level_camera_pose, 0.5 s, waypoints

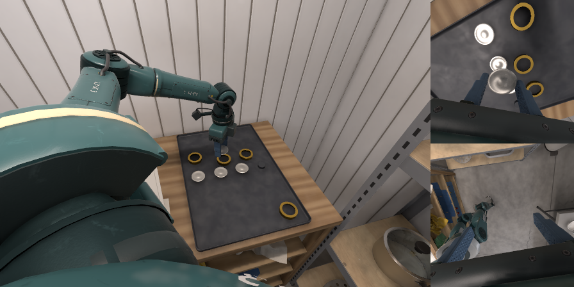R 339 198 -357, 0 100 0, 35 0 -94, 110. L 22 499 531, -1 100 0, 40 0 92, 51. Base. Head 50 42. Camera 635, 0 67 74, 100 0 0
R585549161500600500535500406110 L505625383499600500540500592051 B500500500 E500500

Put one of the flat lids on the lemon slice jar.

L458625375499600500540500592048 E499500
